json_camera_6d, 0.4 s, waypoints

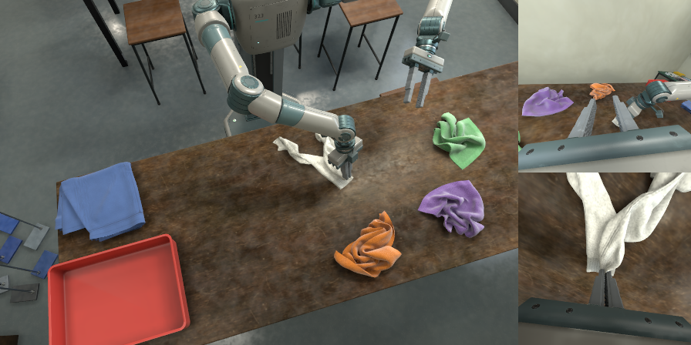R 338 10 1291, 24 59 77, 76 -61 23, 3. L 515 -236 1114, -25 97 -4, -93 -25 -28, 40. Base. Camera 1238, -4 -40 -91
{"right": {"position": [0.338, 0.010, 1.291], "rotation": [-0.609, -0.526, 0.594, 0.756, -0.611, 0.235], "gripper": 0.003}, "left": {"position": [0.515, -0.236, 1.114], "rotation": [0.287, 0.029, -0.957, -0.925, -0.250, -0.285], "gripper": 0.040}, "base": [0.000, 0.000, 0.000]}

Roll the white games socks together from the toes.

{"right": {"position": [0.340, 0.013, 1.292], "rotation": [-0.608, -0.523, 0.597, 0.756, -0.610, 0.237], "gripper": 0.005}, "left": {"position": [0.515, -0.236, 1.114], "rotation": [0.286, 0.035, -0.958, -0.927, -0.243, -0.286], "gripper": 0.039}, "base": [0.000, 0.000, 0.000]}
